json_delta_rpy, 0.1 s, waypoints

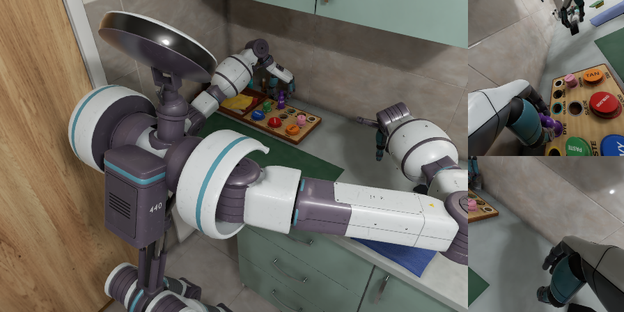R 717 -371 112, 0 0 -100, 100 7 0, 40, tips 21 28 153, 30 88 154, 6 88 155. L 892 146 76, 4 1 -100, -41 91 0, 21, tips 21 -33 153, 30 -78 155, 5 -73 155. Base. Camera -392 -560 1004, 59 46 -66, 58 -81 -5

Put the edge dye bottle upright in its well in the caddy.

{"right": {"position": {"x": -0.4, "y": 0.3, "z": 0.1}, "thumb": {"thumb_x": 0.0, "thumb_y": 0.1, "thumb_z": 0.0}, "index": {"index_x": 0.0, "index_y": 0.1, "index_z": 0.0}, "middle": {"middle_x": 0.0, "middle_y": -0.1, "middle_z": 0.0}}, "left": {"position": {"x": 0.0, "y": 0.0, "z": -4.0}, "rotation": {"roll": -0.1, "pitch": -0.2, "yaw": -0.2}, "grip": 0.05, "thumb": {"thumb_x": 0.0, "thumb_y": -5.3, "thumb_z": -1.0}, "index": {"index_x": 0.5, "index_y": 4.3, "index_z": -1.2}, "middle": {"middle_x": 1.0, "middle_y": 2.3, "middle_z": -1.1}}, "base": {"forward": 0.2, "left": 0.0, "turn_left": 0.0}}
